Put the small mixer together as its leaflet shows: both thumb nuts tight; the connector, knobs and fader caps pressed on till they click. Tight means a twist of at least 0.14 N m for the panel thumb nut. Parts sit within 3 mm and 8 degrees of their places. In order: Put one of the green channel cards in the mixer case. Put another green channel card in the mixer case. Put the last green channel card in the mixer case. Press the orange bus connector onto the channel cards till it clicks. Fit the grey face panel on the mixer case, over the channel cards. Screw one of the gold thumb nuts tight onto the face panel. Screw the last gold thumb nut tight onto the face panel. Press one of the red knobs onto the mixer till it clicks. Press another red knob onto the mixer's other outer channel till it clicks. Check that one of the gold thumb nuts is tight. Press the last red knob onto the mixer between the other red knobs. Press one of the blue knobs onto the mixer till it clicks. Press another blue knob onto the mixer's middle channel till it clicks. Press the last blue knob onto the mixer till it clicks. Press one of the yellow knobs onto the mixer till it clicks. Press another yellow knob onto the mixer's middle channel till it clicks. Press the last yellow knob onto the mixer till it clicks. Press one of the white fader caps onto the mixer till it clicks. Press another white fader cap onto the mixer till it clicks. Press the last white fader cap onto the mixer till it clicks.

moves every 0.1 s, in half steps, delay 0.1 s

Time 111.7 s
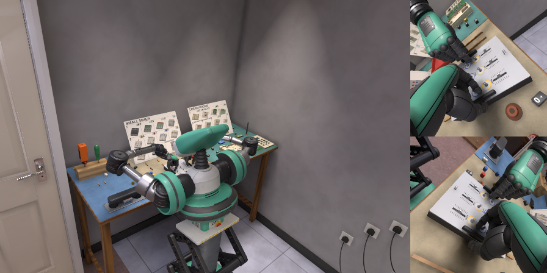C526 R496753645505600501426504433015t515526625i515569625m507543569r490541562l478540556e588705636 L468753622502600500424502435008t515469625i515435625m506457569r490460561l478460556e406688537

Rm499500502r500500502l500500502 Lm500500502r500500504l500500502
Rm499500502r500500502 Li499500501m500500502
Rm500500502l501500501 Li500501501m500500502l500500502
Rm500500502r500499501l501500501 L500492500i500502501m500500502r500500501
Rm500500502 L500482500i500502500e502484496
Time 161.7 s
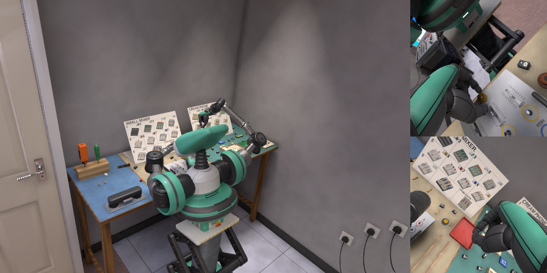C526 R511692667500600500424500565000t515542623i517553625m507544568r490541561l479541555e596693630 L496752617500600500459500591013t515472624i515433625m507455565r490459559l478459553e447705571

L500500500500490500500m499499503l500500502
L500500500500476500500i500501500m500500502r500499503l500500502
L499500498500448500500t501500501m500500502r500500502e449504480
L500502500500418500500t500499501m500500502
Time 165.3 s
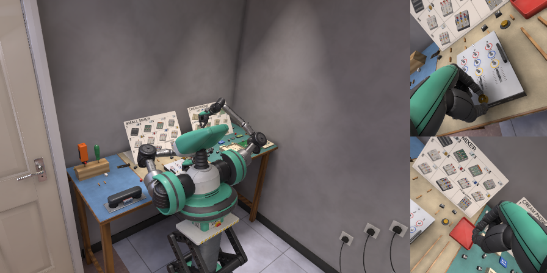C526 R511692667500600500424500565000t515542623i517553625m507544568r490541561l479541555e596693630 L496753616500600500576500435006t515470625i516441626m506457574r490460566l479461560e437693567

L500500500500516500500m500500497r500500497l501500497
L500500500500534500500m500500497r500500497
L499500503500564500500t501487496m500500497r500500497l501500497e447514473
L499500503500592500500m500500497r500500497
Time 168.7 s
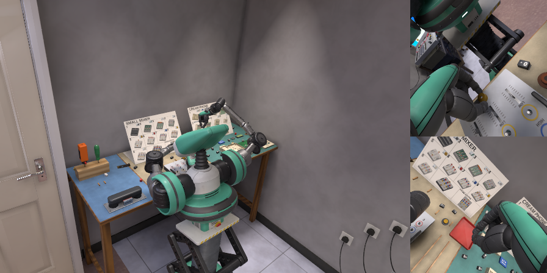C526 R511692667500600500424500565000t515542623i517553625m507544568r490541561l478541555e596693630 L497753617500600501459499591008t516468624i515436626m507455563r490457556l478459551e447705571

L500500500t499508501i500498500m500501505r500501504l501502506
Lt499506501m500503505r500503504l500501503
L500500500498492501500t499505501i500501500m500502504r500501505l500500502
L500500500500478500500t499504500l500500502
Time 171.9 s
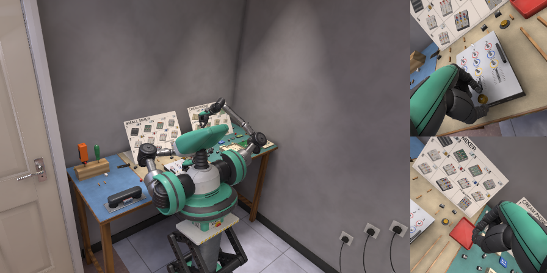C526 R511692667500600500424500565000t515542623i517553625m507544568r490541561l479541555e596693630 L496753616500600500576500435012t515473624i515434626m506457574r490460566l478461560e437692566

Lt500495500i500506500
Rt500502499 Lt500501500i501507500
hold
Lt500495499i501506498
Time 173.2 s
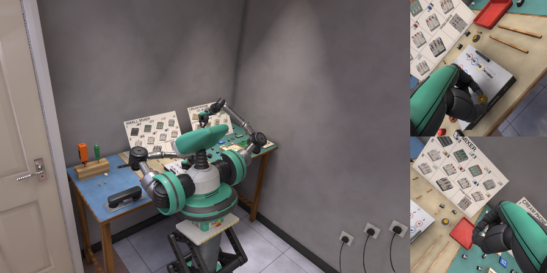C526 R511692667500600500424500565000t514541623i517553625m507544568r490541561l478541555e596693630 L496753617499600499529500404005t516469624i516441625m506456568r490460560l479461555e425695559

Rt501503499 L500500500502610499500t500489497m500500497r500499498l500499498
L500500500500604500500
L500502500499600498500t499489497m500499497r499499498l500499498
L498502501499596498500
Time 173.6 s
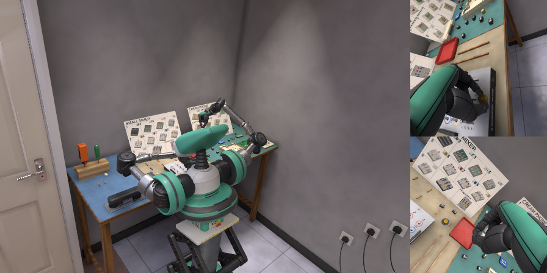C526 R511692667500600500424500565000t515541623i517553625m507544568r490541561l479541555e596693630 L496753617499600500454499411005t517468624i516441625m506456565r490459558l479460552e413697549

L498502501499594498500
L500502500499596498500r500498499l500499499e520564523
L500504500497602499500
L500504500497612499500
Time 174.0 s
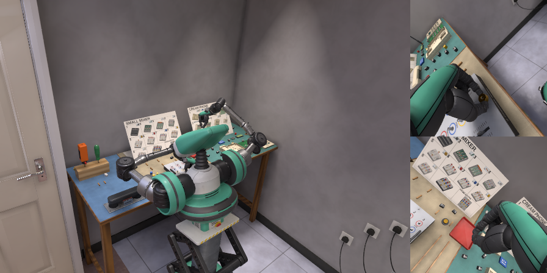C526 R511692667500600500424500565000t515542623i517553625m507544568r490541561l479541555e596693630 L496753617499600501409500459005t517468624i516440625m506455563r490458556l478459551e414706550

L502504499498618501500
L501504497498622501500t497491497e590492568
L501504497497622502500e600462566
L501502497497618502500e605460559
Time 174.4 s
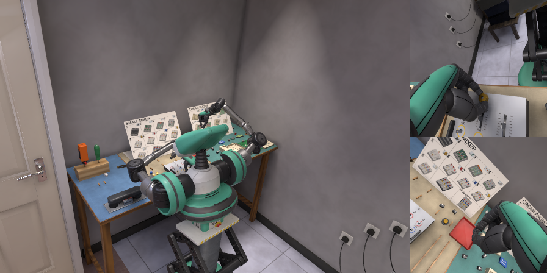C526 R511692667500600500424500565000t515542623i517553625m507544568r490541561l479541555e596693630 L497752617500600502407500536005t517468624i516440625m506455563r490457555l478458550e427712561

L501502497498600501500e590464544
L499502498498574501500
L500502500499544503500e543482515
L500500500499520503500
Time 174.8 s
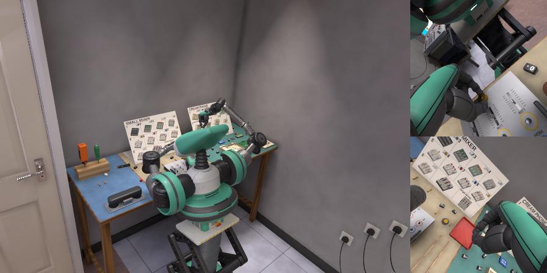C526 R511693667500600500424500565000t515542623i517553625m507544568r490541561l478541555e596693630 L497753617501600501451500587005t516467624i516440625m506455563r490457555l478458550e444705570

hold
hold
L500500500498500501500t498493498i502510497
Lt499497499i500504499
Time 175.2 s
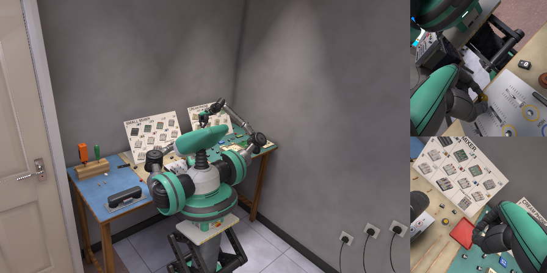C526 R511692667500600500424500565000t515542623i517553625m507544568r490541561l479541555e596693630 L497753617500600501459499591005t516467624i516440625m506455563r490457555l478458550e446704571

Lt500501500i500499500
Rt500504499 Lt500501500
Lt500502500i500498500
Lt500503500i500498500
Rt501503499 Lt500504500i500497500
Lt500504500
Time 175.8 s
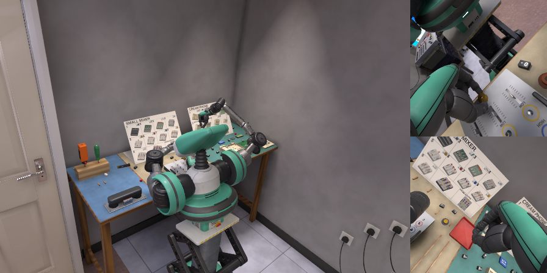C526 R511692667500600500424500565000t514542623i517553625m507544568r490541561l479541555e596693630 L497753617500600500459500591008t516469624i516437626m506455563r490457555l478458550e447704571

hold
hold
L500500500500498500500
L500500500500486500500
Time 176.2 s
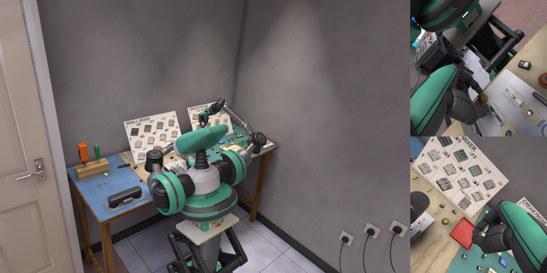C526 R511692667500600500424500565000t515542623i517553625m507544568r490541561l479541555e596693630 L497753617500600500459500591012t516473623i516435626m506455563r490457555l478458550e447704571

L500500500500470500500
L497502499500438500500e443504478
L497502499500410500500
L496502500500390500500t501501501e400500448
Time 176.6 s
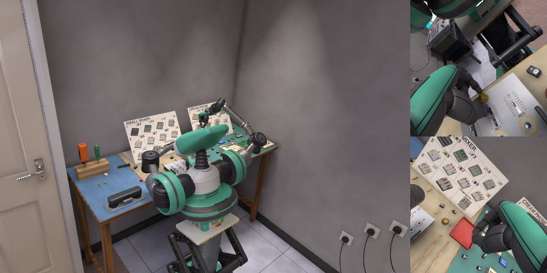C526 R511692667500600500424500565000t515542623i517553625m507544568r490541561l479541555e596693630 L497753617499600501434499575013t515473623i516435626m506455563r490457555l478458550e441704569

L497500499501382497500
L494500499501378497500t505500501e402474430
L493500497501378497500t509501501
L493500497501386497500t508501500e442436440
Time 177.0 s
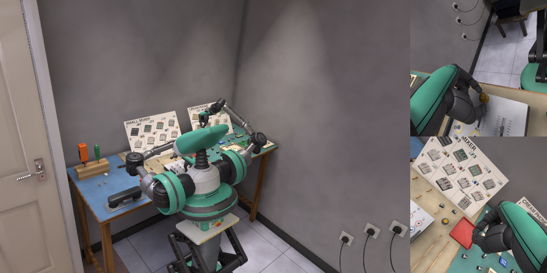C526 R511692667500600500424500565000t515542623i517553625m507544568r490541561l478541555e596693630 L497753617499600500400499504014t514472624i516432626m506455563r490457555l478458550e422702558

L497500502502398496500t505501500i499505499
L495498508503408498500t502500500i499507498
L494498509502416499500t498499500e519394478
L491498508502422499500i498507498e539390487
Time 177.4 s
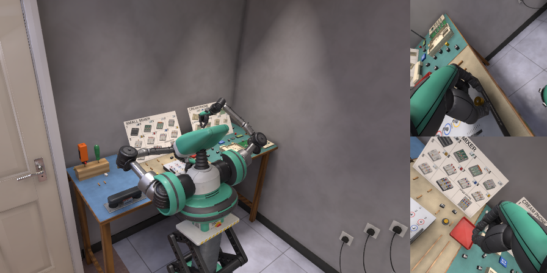C526 R511692667500600500424500565000t515542623i517553625m507544568r490541561l478541555e596693630 L497753616500600500420500440014t519473624i517432626m506455563r490457555l478458550e415688549

L491498504502426499500t497500500i498504499m500501512r500503511l501503509e534428494
L498500497500420500500i499498500m500501511r500503510l501503508e513492508
L499500498500410500500e505528523
L498498501501400502500i500497501r500500502l500500502
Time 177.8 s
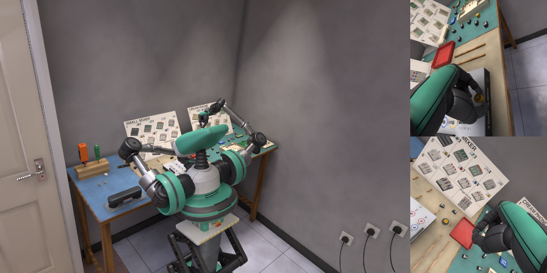C526 R511692667500600500424500565000t515542623i517553625m507544568r490541561l479541555e596693630 L496753616500600499463499407012t516472624i515435625m506457573r490460565l479461558e420675548

L498500501501390502500m500500501r500500501
L502500499500382500500t499501500
L501502497500382500500i499501500e570538567
L500502496498396501500i499502499e555578562
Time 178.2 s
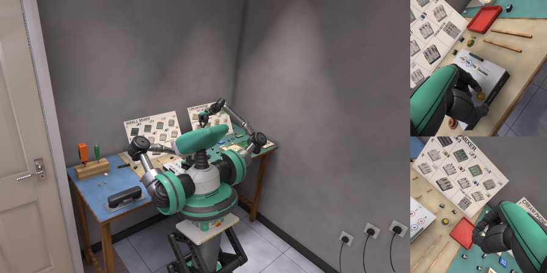C526 R511692667500600500424500565000t515542623i517553625m507544568r490541561l479541555e596693630 L496753617501600501538500407014t515473624i515431626m506457574r490460566l478461559e429677557

L500502496498424501500e535582547
L500502496497454502500i500504499e525554527
L500502496498478501500
hold
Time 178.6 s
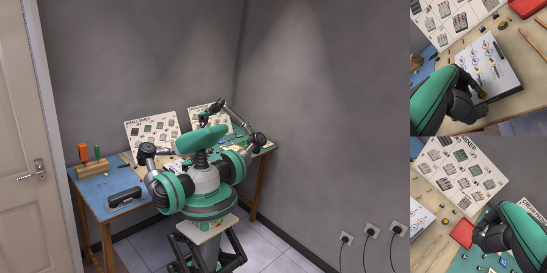C526 R511692667500600500424500565000t515542623i517553625m507544568r490541561l479541555e596693630 L496753617500600501576500435014t515473624i515432625m506456574r490460566l478461559e437690566

Li500504500
hold
hold
Rt500502499 L498502504
L493502512e499516503
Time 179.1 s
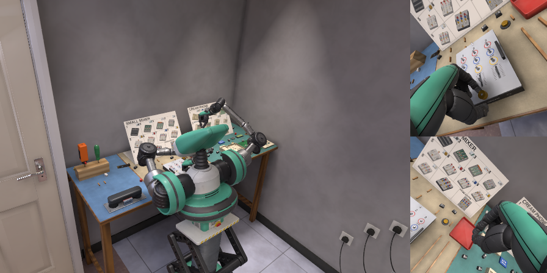C526 R511693667500600500424500565000t515542623i517553625m507544568r490541561l479541555e596693630 L495753617500600501577500436014t515473624i515433626m506456574r490460566l478461559e437691566

L492502513e497520502
Le498510501
Li500499500
Li500498500
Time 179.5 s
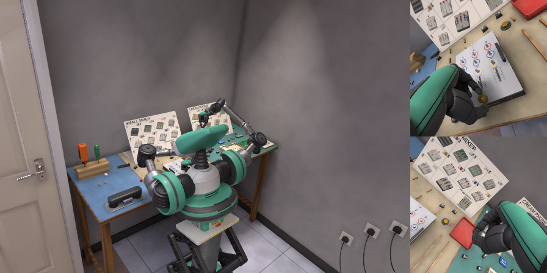C526 R511692667500600500424500565000t514541623i517553625m507544568r490541561l478541555e596693630 L494753618500600501576500436011t515473624i515437625m506456574r490460566l478461559e437693566

Li500497500
Lt500497500i500503500
Lt500496501i500502501
Rt500503499 Li500502501
Lt500501500i500504500
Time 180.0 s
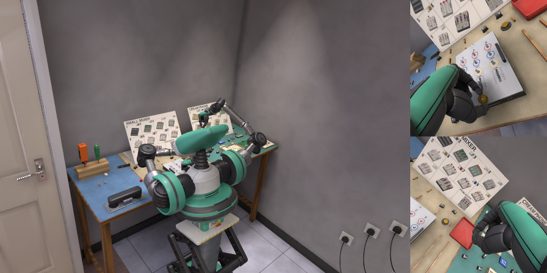C526 R511692667500600500424500565000t514541623i517553625m507544568r490541561l479541555e596693630 L494753618500600501576500436009t515471625i515438626m506456574r490460566l478461559e437693566

Lt500501500i501506500
Rt501503499 Li501507500
Li501507500
Lt500492498i501507497
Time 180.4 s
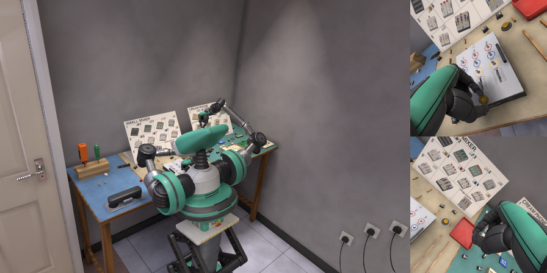C526 R511692667500600500424500565000t514541623i517553625m507544568r490541561l478541555e596693630 L494753619500600501577501436009t515473625i516441627m506456574r490460566l478461559e437692566

Lt501486496i502513494m500500497r500500497l501499498
Lt502480494i504518492
L502502499498506501500t502482495i503518493m500500497r500500497l501499497
L504502500500520500500i502517494m500500497r500500497
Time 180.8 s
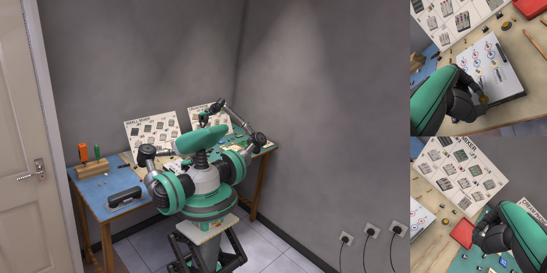C526 R511692667500600500424500565000t515541623i517553625m507544568r490541561l479541555e596693630 L494753618500600501577501436005t514470624i517442626m506456571r490460563l479460557e437693566

L504502500500540500500m500500497l500500498e467520486
L504502500499570498500m500500497r500500497l500500498
L503502501499594498500
L504502500500610500500m500500497r500499497l500499498
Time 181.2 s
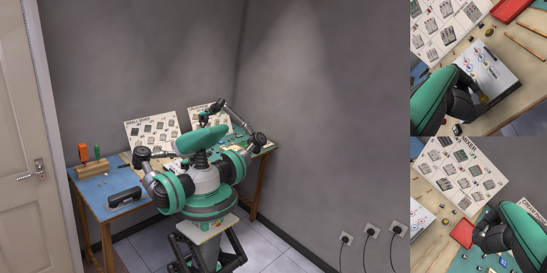C526 R511692667500600500424500565000t515541623i517553625m507544568r490541561l479541555e596693630 L494753619500600500550500413005t514469624i516442626m506456568r490460560l479460554e431695563

L505502497500616500500
L507502496500618500500i503517493m500500497r500499498l500499498e434516443
L506504494499614498500e450516452
L507504493499606498500t501485495m500499498r500499498l500499498
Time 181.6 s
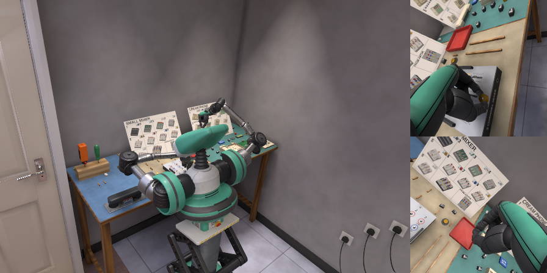C526 R511693667500600500424500565000t515541623i517553625m507544568r490541561l479541555e596693630 L495753619499600500474500403005t516468624i516441626m507456565r490459558l478459552e416697552

L507504493499598498500
L506504491499598498500
L505504492499598498500
L505504492497602499500
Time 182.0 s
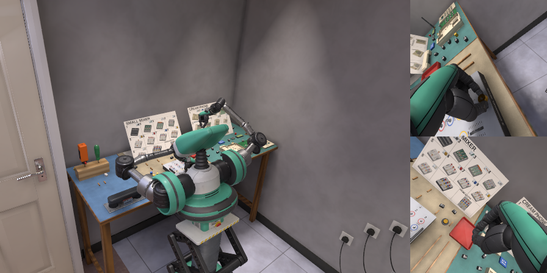C526 R511692667500600500424500565000t515541623i517553625m507544568r490541561l479541555e596693630 L495753618499600501419500441005t517467624i516441626m507455563r490458556l478458551e412702549

L505506492497610499500
Rt500504499 L506506491497616499500
L505506490498620501500t496486495m500500499r499499500e579516563
L504504495500618500500e587482565
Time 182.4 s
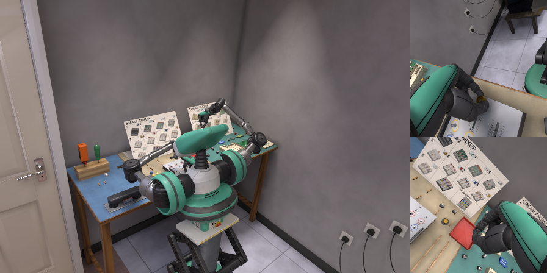C526 R511692667500600500424500565000t514542623i517553625m507544568r490541561l479541555e596693630 L496753617500600500401500512003t519467624i516443625m507455563r490458556l478458551e420711556

L505502497500614500500e591466560
Rt501503499 L508502502499600498500e589460549
L508500502498572501500t497487496
L508500502500544500500
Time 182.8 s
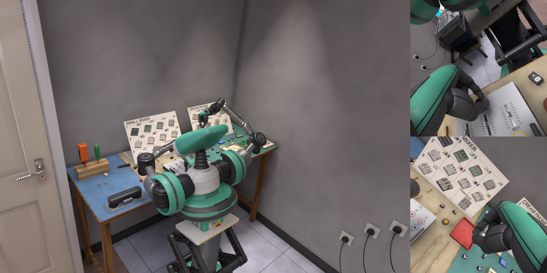C526 R511692667500600500424500565000t514542623i517553625m507544568r490541561l479541555e596693630 L496753616500600500434500575000t521463623i517451623m507455562r490457556l478458551e436706567

L507498500500522500500
Lt496492497i501507497
Lt494506503i498490504m500501506r500501504l501502504
Lt494502502m500501512r501503510l501503509
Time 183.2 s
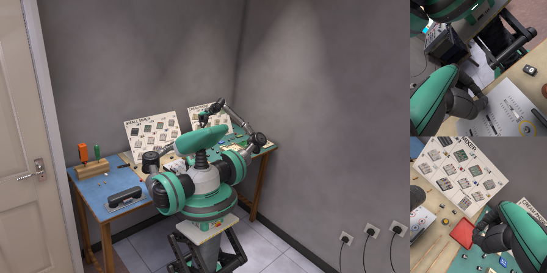C526 R511692667500600500424500565000t515542623i517553625m507544568r490541561l479541555e596693630 L496753616500600500445500583000t521460622i517451623m507455563r490457556l478458551e442705570

Lt494501502
Lt494499501
L504502502500508500500t494498501
L504502502500514500500t494497501
